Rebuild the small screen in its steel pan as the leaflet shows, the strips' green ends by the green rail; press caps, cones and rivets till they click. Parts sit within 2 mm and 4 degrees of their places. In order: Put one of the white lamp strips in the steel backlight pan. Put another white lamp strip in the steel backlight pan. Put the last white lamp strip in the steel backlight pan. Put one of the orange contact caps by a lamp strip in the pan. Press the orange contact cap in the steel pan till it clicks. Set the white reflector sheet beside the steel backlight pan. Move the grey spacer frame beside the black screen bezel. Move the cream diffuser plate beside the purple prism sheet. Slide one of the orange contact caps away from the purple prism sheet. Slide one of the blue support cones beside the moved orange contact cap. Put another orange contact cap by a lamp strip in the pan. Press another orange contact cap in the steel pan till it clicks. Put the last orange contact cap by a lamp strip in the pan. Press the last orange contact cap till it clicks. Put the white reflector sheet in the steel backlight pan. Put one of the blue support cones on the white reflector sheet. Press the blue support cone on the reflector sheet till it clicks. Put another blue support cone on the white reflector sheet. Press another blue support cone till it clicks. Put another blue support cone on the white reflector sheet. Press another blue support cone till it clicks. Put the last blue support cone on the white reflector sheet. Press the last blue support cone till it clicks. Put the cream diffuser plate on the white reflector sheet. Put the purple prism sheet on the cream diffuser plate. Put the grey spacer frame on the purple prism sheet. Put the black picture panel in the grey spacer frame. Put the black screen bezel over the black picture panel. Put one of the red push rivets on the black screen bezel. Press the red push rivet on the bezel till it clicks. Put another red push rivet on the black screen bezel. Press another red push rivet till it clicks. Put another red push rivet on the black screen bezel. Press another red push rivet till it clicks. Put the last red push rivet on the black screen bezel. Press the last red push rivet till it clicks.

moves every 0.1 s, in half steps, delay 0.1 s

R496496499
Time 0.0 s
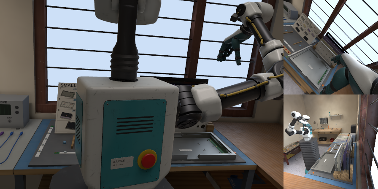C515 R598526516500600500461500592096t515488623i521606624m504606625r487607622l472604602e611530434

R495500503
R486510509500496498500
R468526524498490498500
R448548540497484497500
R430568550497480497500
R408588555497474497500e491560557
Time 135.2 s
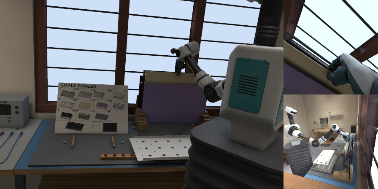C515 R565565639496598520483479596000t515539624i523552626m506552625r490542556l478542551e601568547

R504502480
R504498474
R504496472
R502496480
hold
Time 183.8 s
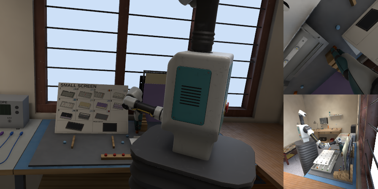C515 R525633603580544541445581520029t555604574i527643597m504654602r482645598l461622585e557598529

R502496482
R502496474
R500496471
R499496475
R500498482
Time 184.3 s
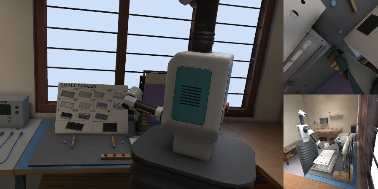C515 R525633599580544541445582518029t555604574i527643597m504654602r482645598l461622585e559599528

R500498490
hold
R500496498
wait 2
R498486500
R496476501
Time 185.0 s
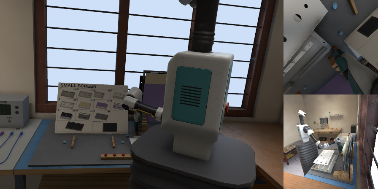C515 R525633597580544541445582518029t555604574i527643597m504654602r482645598l461622585e560600527

R492462500
R490452498500500502500
R491446496494498507500
R495444497487494512500
R497438495482490518500
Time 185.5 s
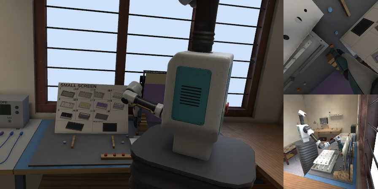C515 R523625597579546541444581516029t555604574i527643597m504654602r482645598l461622585e559597530

R499434496477488521500
R499432496474488525500
R497436495474488525500
R497450493479492520500
R497464493485494513500
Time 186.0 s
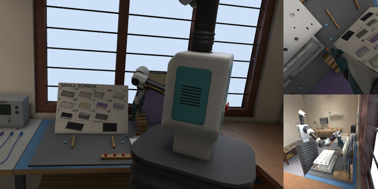C515 R522610597564567538429571495029t555604574i527643597m504654602r482645598l461622585e574578545

R497480495492498507500
R497492497497500503500
hold
hold
hold
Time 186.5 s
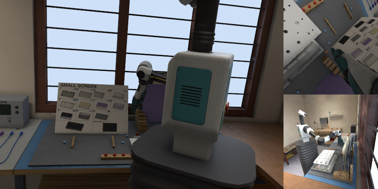C515 R521606596559573535425566488029t555604574i527643597m504654602r482645598l461622585e580567550

R500496498t503498501i500499502
Rt519481512i499491511m500493507r500491508l500499502
Rt522452530i498480518m501478516r502456523l502480515
Rt500424544i498472521m502467520r506412506l511438514
Rt456410539i498474516m502462515r507410462l517421484
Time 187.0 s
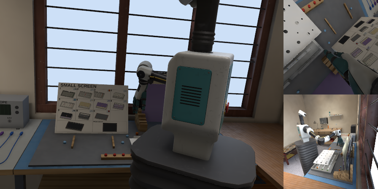C515 R521606596559573535425565489044t576574594i525628612m505638614r484615617l462610596e580567550

Rt442430521i499484508r505444451l513443461
Rt460461504l510480462
Rt484482497r501498491l505499483
Rt491493497r500500494l501500495
R497504495497500503500t493512500i500488501m500488500r500501495l501500498
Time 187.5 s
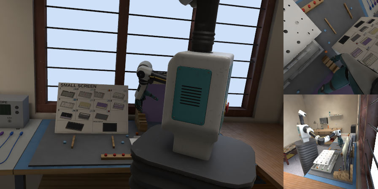C515 R521606596559573535425566489096t521490624i524606624m507607625r490539571l479539561e580567550

R493520492492498508500t495515501
R488538491484494515500t498515501i500487500m500488500
R480556487479492520500t500512500i500489500m500488500
R477566485476494525500t500510500i500488500m500488500
R475568484475496529500t500510500i500488500m500488500
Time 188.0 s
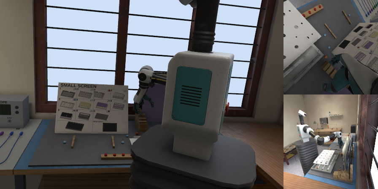C515 R518616594549583528419555479064t515509625i524587625m507589625r490540566l479539560e582566550

R476566487474498533500t500510500i500488500m500488500
R476562489478502534500t500509500i500488500m500488500
R479558491480506534500t500509500i500489500m500488500
R483554494484510535500t500508500i500495500m500495500
R485550501486514536500t500503500i500497500m500495500
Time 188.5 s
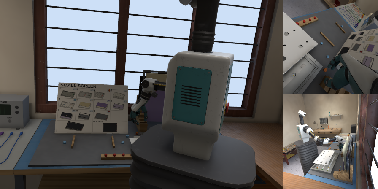C515 R511633591524597509408525471031t515523625i524569626m506570625r490540566l479539560e584569548

R489544506490516535500i500498500m500499500
R492540507494516527500t500505498i500496499m500496499r500500498l500500499
R497538505496512520500t500504499i500498499m500499499r500500499
R498528502497508512500t500501500i500501500m500499500l500499500
R498512500r500500501l500500501
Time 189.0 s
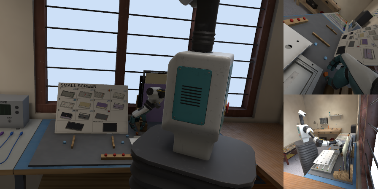C515 R509645592501600500402501482022t515529624i524565625m506566624r490540565l479539559e586571546

R498502498
hold
hold
hold
R500506498
R500516498
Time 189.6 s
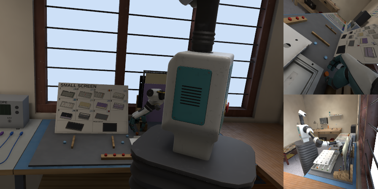C515 R508646592500600500401500483025t515527624i524567625m506567625r490540566l479539560e586573545

R500522498
R498518498
R498508498
hold
hold
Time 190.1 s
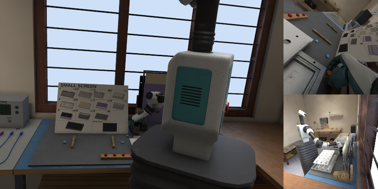C515 R508651592500600500401500483025t515527624i524567625m506567625r490540566l479539560e584577543

Rt500505500i500495500m500495500
hold
Rt500505500i500495500m500495500
Rt500504500i500495500m500495500
Rt500504500i500495500m500495500
Rt500499500i500495500m500499500
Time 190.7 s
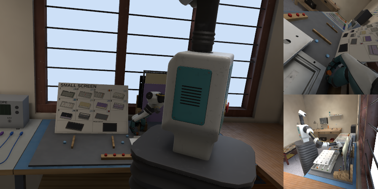C515 R508651592500600500401500483013t515532625i524560626m507560626r490540566l479539560e584577543

Rt500505499i499498499m500498499l500500499
Rt501514496i499496498m499495497r500500497l500500498
Rt502521493i498493497m499492496l501500497
Rt502515495i499494498m499493497r500500497
Rt502515495i499492497m500492497r500500497l501501497
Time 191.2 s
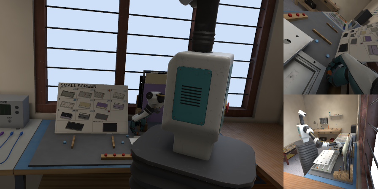C515 R508651592500600500401500483009t515535624i524559625m506559625r490540564l479539557e584577543

Rt501514495r500500497
Rr500500497l500500498
Rt501515495r500500497l500500498
hold
Rr500501497l500501498
R498484498
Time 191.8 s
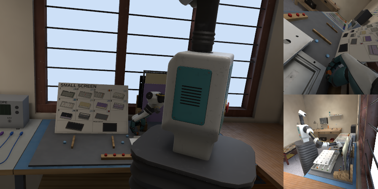C515 R508651592500600500401500483009t515535624i524558625m506559625r490540559l479540553e584577543

R497470497500502500500
R482452496500510500500r499501499l500501498
R466442495500520500500
R450436493500528500500
R440436495500532500500r500502499
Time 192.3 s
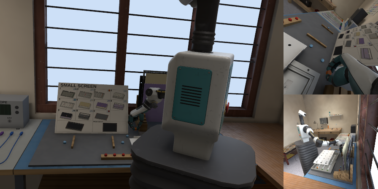C515 R504641592500600500400500492009t515535624i524558625m506559625r490542556l478542551e586572545

R436440494500534500500
R442446493500532500500
R454458494500526500500
R468470495500518500500
R484484497
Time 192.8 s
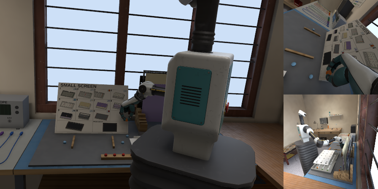C515 R491629591500600500402500518009t515535624i524558625m506559625r490543556l478542551e582576545

hold
hold
hold
R500492498
R498480498e500484500
R498466498e498472498
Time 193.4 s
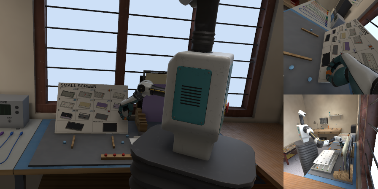C515 R489628591500600500402500520009t515535624i524558625m506559625r490543556l478542551e581577544

R498462498e497466497
R501476496e499478496
hold
hold
hold
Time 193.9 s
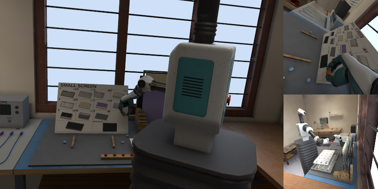C515 R489622591500600500402500520009t515535624i524558625m506559625r490543556l478542551e580572544

hold
hold
B500500499
Rt500515495 B496496493
B488491481
